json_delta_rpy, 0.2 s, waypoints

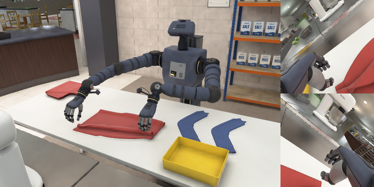R 836 -274 91, 27 4 -96, 96 12 27, 31, tips 15 23 124, 21 70 125, 4 70 125, -13 70 121, -27 73 109. L 674 113 92, 9 1 -100, -99 -13 -9, 31, tips 15 -24 124, 21 -70 125, 4 -70 126, -12 -71 122, -28 -73 109. Base. Camera 1552 787 783, -72 -57 -41, -61 79 -4

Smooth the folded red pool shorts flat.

{"right": {"position": {"x": 0.0, "y": 0.2, "z": 0.0}, "thumb": {"thumb_x": -0.2, "thumb_y": -0.7, "thumb_z": -0.1}, "index": {"index_x": 0.1, "index_y": 0.5, "index_z": 0.0}, "middle": {"middle_x": 0.0, "middle_y": -0.1, "middle_z": 0.0}, "ring": {"ring_x": 0.0, "ring_y": 0.1, "ring_z": 0.0}, "little": {"little_x": -0.5, "little_y": 0.1, "little_z": -0.4}}, "left": {"position": {"x": 0.0, "y": 0.0, "z": 0.1}, "rotation": {"roll": -0.1, "pitch": 0.0, "yaw": 0.0}, "thumb": {"thumb_x": -0.1, "thumb_y": -0.1, "thumb_z": 0.0}, "index": {"index_x": 0.1, "index_y": -0.9, "index_z": -0.1}, "middle": {"middle_x": 0.0, "middle_y": 0.1, "middle_z": 0.0}, "ring": {"ring_x": 0.0, "ring_y": -0.1, "ring_z": 0.0}, "little": {"little_x": 0.1, "little_y": -0.1, "little_z": 0.0}}}
